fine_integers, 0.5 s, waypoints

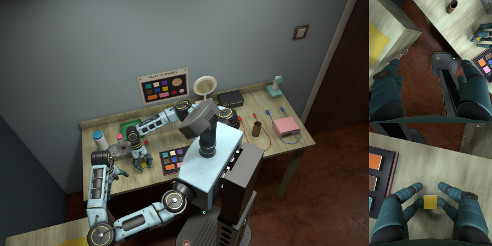R 454 6 26, -33 20 -92, 52 85 0, 28, tips 19 -22 131, 19 22 131, -19 22 131, -19 -22 131. L 407 242 248, 0 0 -100, 0 -100 0, 112, tips 19 66 131, 19 -66 131, -19 -66 131, -19 66 131. Base. Camera -246 570 1440, 36 -52 -78, -85 -52 -5
45395,583,2562,-7498,-26468,-1515,2828,1857,-2248,13077,1857,2201,13079,-1857,2205,13138,-1857,-2218,13117,40657,24152,24785,31397,6,-38,11170,1857,6610,13105,1857,-6606,13105,-1857,-6606,13105,-1857,6612,13102,0,0,0

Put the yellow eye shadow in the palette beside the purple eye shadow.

45330,543,4102,-7621,-26429,-1637,2527,1857,-2119,13104,1857,2129,13043,-1857,2147,13080,-1857,-2068,13172,40673,24160,24778,31402,8,-29,11170,1857,6610,13105,1857,-6606,13105,-1857,-6606,13105,-1857,6612,13102,4,9,1
